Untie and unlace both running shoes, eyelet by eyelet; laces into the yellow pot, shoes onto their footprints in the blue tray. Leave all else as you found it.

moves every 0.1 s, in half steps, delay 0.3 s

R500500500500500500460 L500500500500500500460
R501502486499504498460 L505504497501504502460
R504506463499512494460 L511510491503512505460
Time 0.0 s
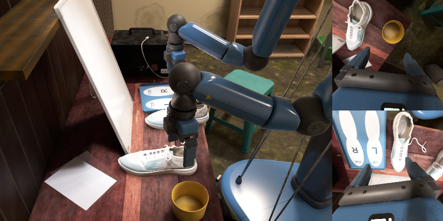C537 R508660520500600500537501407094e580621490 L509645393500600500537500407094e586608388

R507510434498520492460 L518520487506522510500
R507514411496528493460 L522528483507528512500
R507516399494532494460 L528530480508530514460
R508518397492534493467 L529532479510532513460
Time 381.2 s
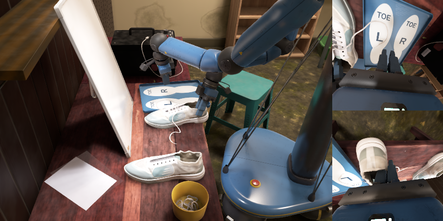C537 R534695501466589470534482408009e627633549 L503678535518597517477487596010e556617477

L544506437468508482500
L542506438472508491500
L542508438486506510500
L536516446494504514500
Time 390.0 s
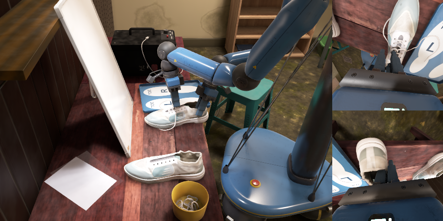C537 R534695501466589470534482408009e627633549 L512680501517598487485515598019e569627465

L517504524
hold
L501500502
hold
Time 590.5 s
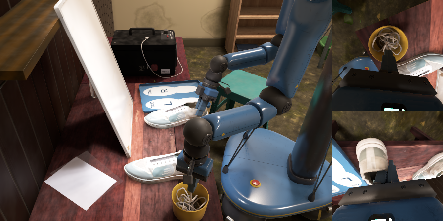C537 R534695501466589470534482408009e627633549 L520689393500600500411500547000e585632438

L498524501
L500506500
hold
hold
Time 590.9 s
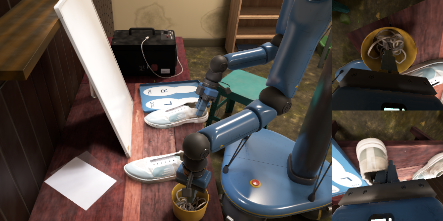C537 R534695501466589470534482408009e627633549 L520699393500600501411500547000e585632438

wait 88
L500500500500500500530
hold
hold
hold
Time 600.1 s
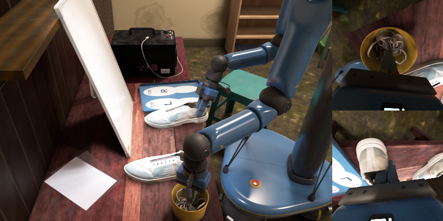C537 R534695501466589470534482408008e627633549 L520699393500600500411500547000e585632438

hold
hold
R502494501 L500490500
R502472501 L498474501
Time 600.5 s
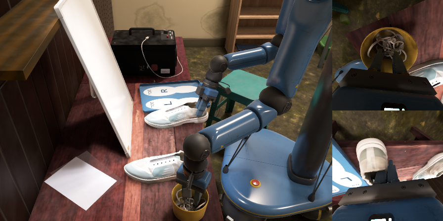C537 R534695501466589470534482408008e627633549 L520699393500600500411500547030e585632438

R498450499 L500454500
R498448499 L500434500
R500460500 L500426500
R500480500 L500426500
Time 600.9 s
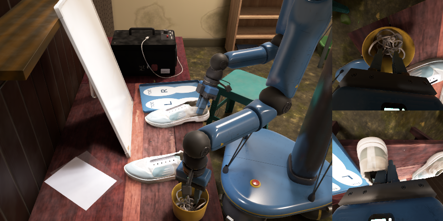C537 R534690501467590470534482408009e627633550 L520693393500600500412500547030e586632438

L500438500
L500454500
L500472500
hold
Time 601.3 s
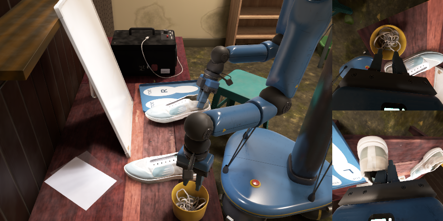C537 R534685501467589470534482408009e627633550 L520677393500600500411500547030e585632438

hold
hold
hold
R497486520502500506500 L502500506500492500500
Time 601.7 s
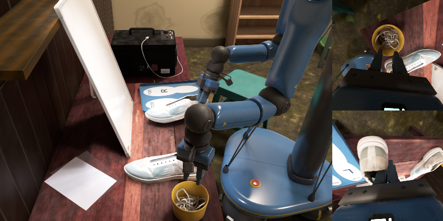C537 R534685501467589470534482408009e627633550 L520674393500600500411500547030e584632437

R495474541502500508500 L502500514502482501500
R493472562502500506500 L502502522502474501500
R492478579502500506500 L502502527502468501500
R491488592502500506500 L502502527505464503500
R491494596 L502502529505464503500
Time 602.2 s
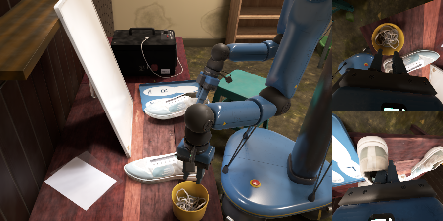C537 R533682507464589471535484408009e630633551 L520674395499600501408499538030e585632438

R489498597501500504500 L502504529503464503500
R489500597504502505500 L502504529503464503500
R491500596 L502502529505464503500
R490498595501500504500 L502502529505464503500
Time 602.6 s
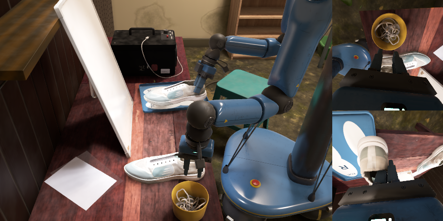C537 R531679530462588471536485408009e633633550 L520675402496600504400496508030e589632441

R490500588501500504500 L502504529504462501500
R491504578 L504504528504462501500
R494520558 L502502529503464503500
R493534542503500503500 L502502529503464503500
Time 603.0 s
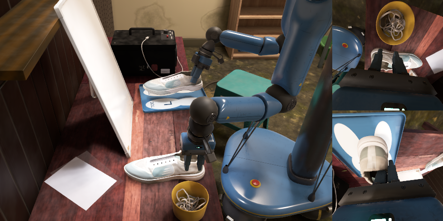C537 R529680551460587471536486408009e630633549 L521676408494600506402495479030e593633444

R496540522 L502502529505464503500
R500536508 L502502529505464503500
R501520502 L502504529505464503500
L502504529505464503500
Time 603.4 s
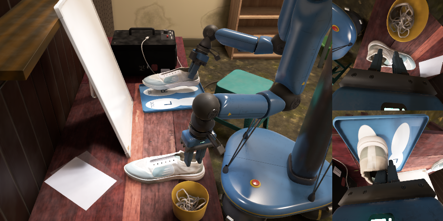C537 R528685561459587472536487408009e626633550 L521676414490599506411494456030e597633446

R500498500 L504504528505464503500
L502502529503464503500
L502502529503464503500
L503502530505464503500
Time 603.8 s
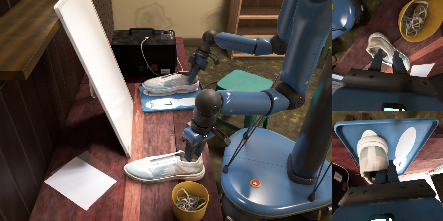C537 R528689561459587473536488407009e626633550 L522677420487599506427494432030e602633448

L502502529505464503500
L502502529504464501500
L502504529504464501500
L502504529505464503500
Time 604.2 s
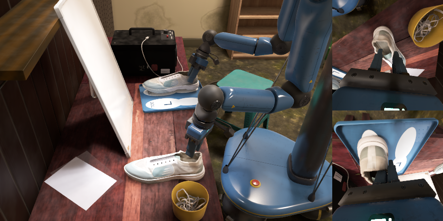C537 R528689561459587473536488407009e626633550 L522677427483598504449495414030e607632449

L502502529503464503500
L503502526503466503500
L502502520503474503500
L502500514502482501500
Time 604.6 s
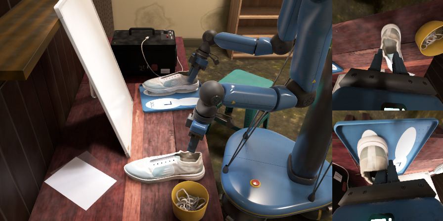C537 R528689561459587473536488407009e626633550 L522678434481598502478497403030e611632449

L502500508502490499500
hold
hold
R500510500498502501500 L496520499
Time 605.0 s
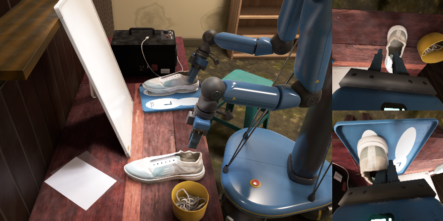C537 R528689561459587473536488407009e626633550 L523679438479598500493498400030e613632449

R501520502498502499500 L491542498
R499522502 L487556500
R498518501499500498500 L486560502
R500510500 L488552501
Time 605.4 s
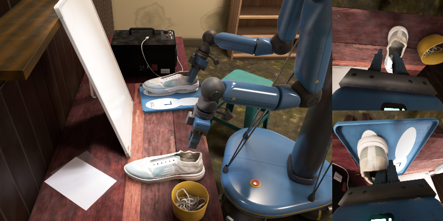C537 R528691561460587472535487407009e626633551 L522682438480598500493499400030e613632448

L492538500
L496522499
hold
hold
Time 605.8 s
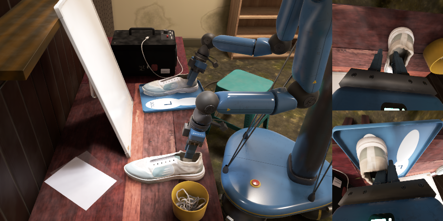C537 R527694561461588472535486407009e625633551 L519695438480598500493499400030e610632448

hold
R502504499499500498519 L502498499500500500470
hold
L501500502
hold
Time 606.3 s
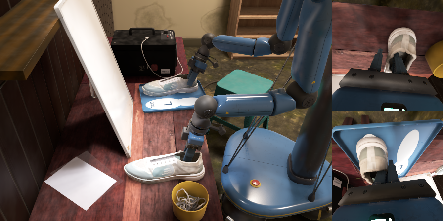C537 R527694562461588471535485407009e624633551 L519696438479598500493499400030e610632448

L500500500
hold
hold
hold
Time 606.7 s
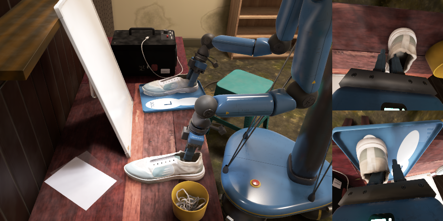C537 R527695561461588471535485407028e624633551 L519696438479598500493499400009e610632448

R510478505 L502486499501500502500
R519454515 L506470500
R524432526 L508462500501500504500
R520418534 L508460500499500504500
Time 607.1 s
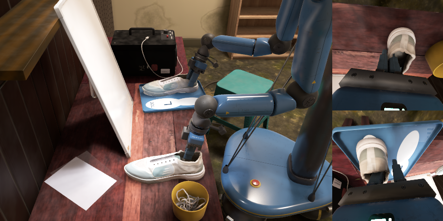C537 R529691562462588471535485407028e625633551 L520694438479598500493499400008e611632448

R505412544 L506462500499500504500
R486412552 L504468501499500504500
R474414555 L502482501
R471418556
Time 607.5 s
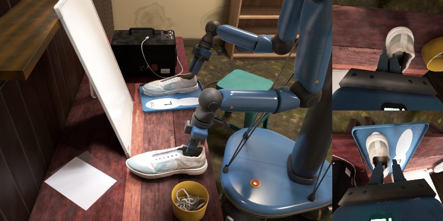C537 R532676569461588472535485407028e626633551 L521687438477597501493499400008e614632449

R473418556
R476422553 L499498498
R481440541
R485458527 L500498500499500502500
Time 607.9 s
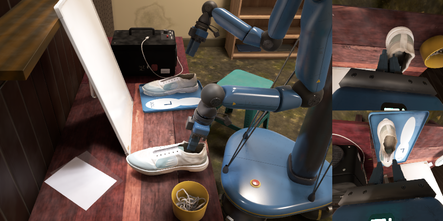C537 R525655583461588471535485407028e613631559 L522685438477597501493499400008e615631449

R494478514
hold
R500500500
hold
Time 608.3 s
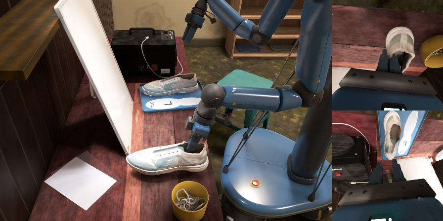C537 R523647588462588471535485407028e605629565 L522685438476597500493498400008e615631449

L501496504
L506494521
L515492544499498502500
L522490569499496502500
L528488588
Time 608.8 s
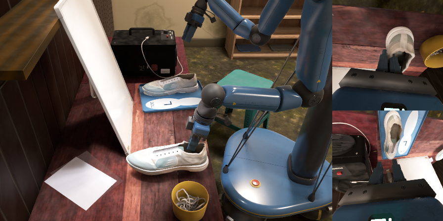C537 R523647588462588471535485407028e605629565 L522684440476597500493498400008e616631448

L528488596501498502500
L525490599501496502500
L517492601
L509494604500498500500
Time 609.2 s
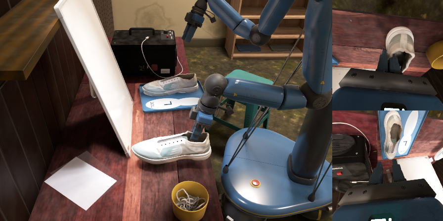C537 R523647588461588471535485407028e605629565 L527682455475597498495497400008e620630441

L503496603498498501500
L497496603499498502500
L497498603501498502500
L497498605
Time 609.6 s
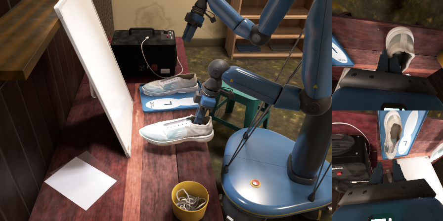C537 R523647588462588472535485407028e605629565 L530681478475597497498496400008e610632437

L497498603500498500500
L495496604
L495496604501498502500
L497496603499498502500
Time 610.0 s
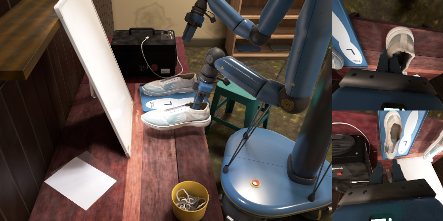C537 R523647588462588472535485407028e605629565 L530681501475597496500496400008e597633447

L497496603
L496496601500498500500
L497498597
L497500590501498502500
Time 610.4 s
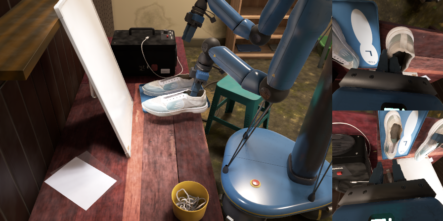C537 R523647588462588472535485407028e605629565 L529681527475597495502495400008e587631463

L498510573
L499524554
L498536530
L499536511
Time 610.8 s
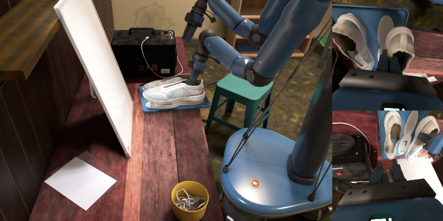C537 R523647589462588471535485407028e605629565 L528682546475597494503495400008e580625479

L501522502
hold
L500498500499500502500
L499498498
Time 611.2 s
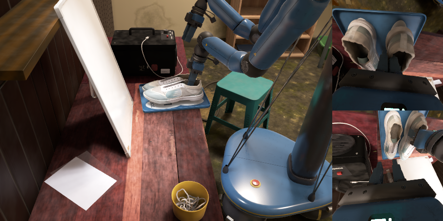C537 R523647589462588471535485407028e605629565 L528689551475597494503495400008e579623483

L499500498
L506508498500498500500
L510518499501498498500
L508522498
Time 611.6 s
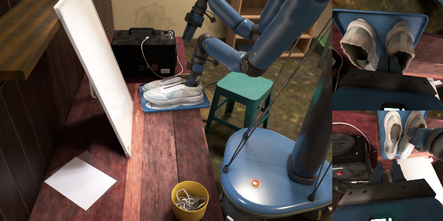C537 R523647589462588471535485407028e605629565 L528690551475597494503495400008e579623483

L502518499502500499500
L500510500
hold
hold
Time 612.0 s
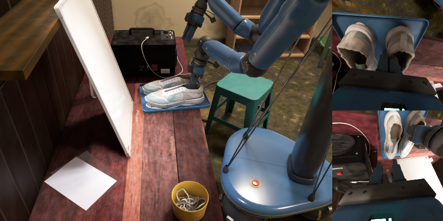C537 R523647589462588471535485407028e605629565 L530694551476597495504496400008e579623483

hold
L501500498501498498520
hold
L500500500
hold
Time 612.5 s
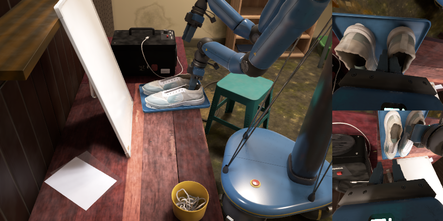C537 R523647589461588471535485407028e605629565 L530695551477597495504496400008e579623483

hold
hold
L502488501
L507468502
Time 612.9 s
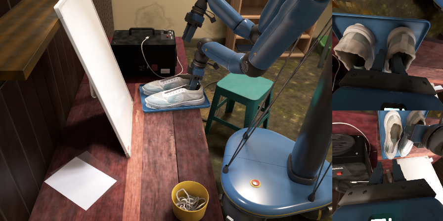C537 R523647588462588471535485407028e605629565 L530695550478597496505497400028e579623483

L514444498
L517422495501500502500
L517420478
L515428450503500503500
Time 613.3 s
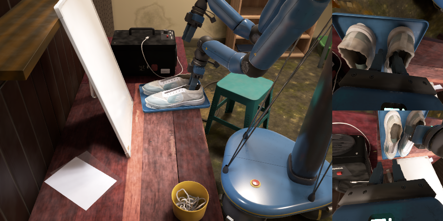C537 R523647589462588471535485407028e605629565 L531688551477597496505497400028e580624482

L510438428504500505500
L506444419504500507500
L505448417504500507500
L506450415504500505500
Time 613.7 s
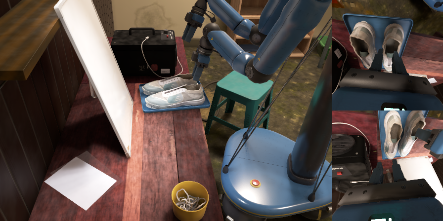C537 R523647589461588471535485407028e605629565 L534673543475597498505499400028e585629472

L505450417504500505500
L506450419502500508500
L505458430502500506500
L503470447501498504500
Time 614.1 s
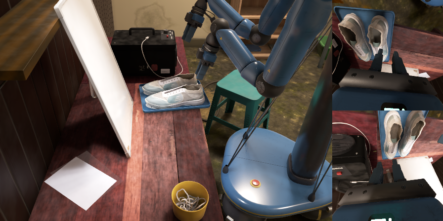C537 R523647589461588471535485407028e605629565 L536660523470595503504504400028e591632457

L501482468501498504500
L500492487
hold
hold
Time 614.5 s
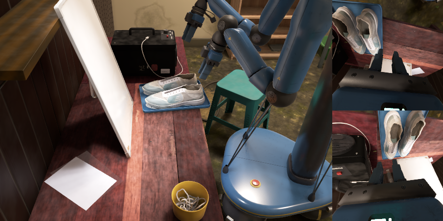C537 R523647588461588471535485407028e605629565 L537653512467594504504506400028e596633449

hold
hold
hold
hold
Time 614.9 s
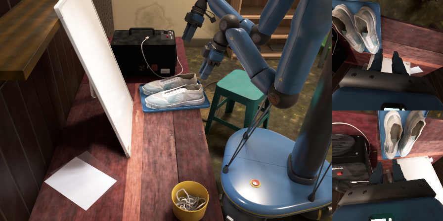C537 R523647589461588471535485407028e605629565 L537652511466594504504506400028e596633449

hold
hold
hold
hold
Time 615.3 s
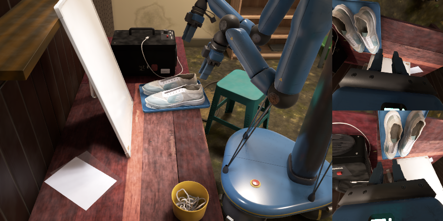C537 R523647588461588471535485407028e605629565 L537652511466594504505506400028e596633449

hold
hold
hold
hold
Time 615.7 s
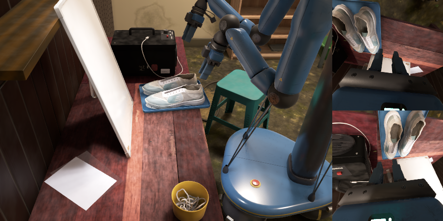C537 R523647588461588471535485407028e605629565 L537652511466594504505506400028e596633449

done
